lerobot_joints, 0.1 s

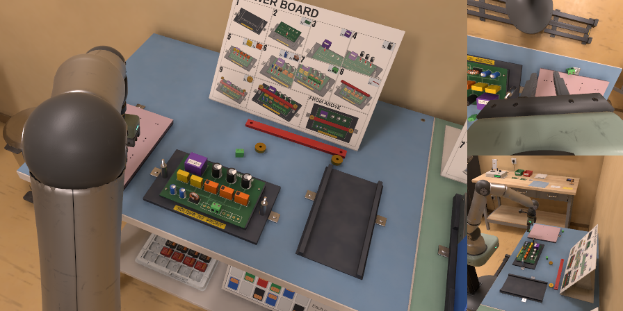R joints -3 18 29 107 -3 69 16, 403 212 73, -21 -2 -98, -30 95 5, 33. Torso joints 410. Base. Camera -12 -209 760, 61 22 -76, 40 -91 6
{"j1.pos": -3.4, "j2.pos": 17.6, "j3.pos": 29.2, "j4.pos": 106.6, "j5.pos": -3.2, "j6.pos": 69.0, "j7.pos": 15.8, "grip.pos": 30, "t1.pos": 409.8, "forward.pos": 0.0, "left.pos": 0.0, "turn_left.pos": 0.0}

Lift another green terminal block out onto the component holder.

{"j1.pos": -8.6, "j2.pos": 17.8, "j3.pos": 30.6, "j4.pos": 107.4, "j5.pos": -5.7, "j6.pos": 63.3, "j7.pos": 20.4, "grip.pos": 30, "t1.pos": 409.8, "forward.pos": 0.0, "left.pos": 0.2, "turn_left.pos": 0.0}
